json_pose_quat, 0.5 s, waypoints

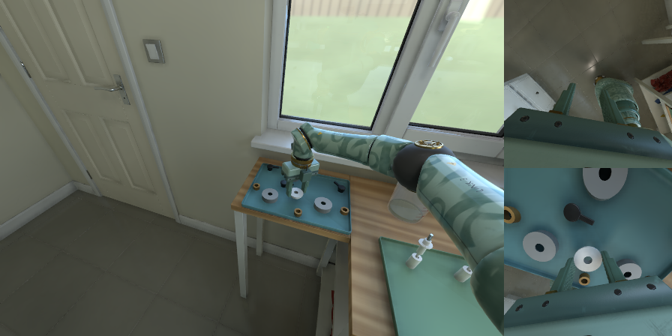R 592 -396 46, -1 0 -100, -9 -100 0, 49. L 401 403 227, 0 1 -100, -1 -100 -1, 46. Base. Head -24 37. Camera 168 -36 551, 73 -33 -60, -41 -91 0
{"right": {"position": [0.592, -0.396, 0.046], "rotation": [0.000, -0.999, 0.047, 0.004], "gripper": 0.049}, "left": {"position": [0.401, 0.403, 0.227], "rotation": [0.003, -1.000, 0.003, -0.002], "gripper": 0.046}, "base": [0.000, 0.000, 0.000], "head": [-0.421, 0.648]}

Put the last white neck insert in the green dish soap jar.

{"right": {"position": [0.547, -0.392, 0.140], "rotation": [0.004, -0.996, 0.037, 0.080], "gripper": 0.039}, "head": [-0.420, 0.648]}
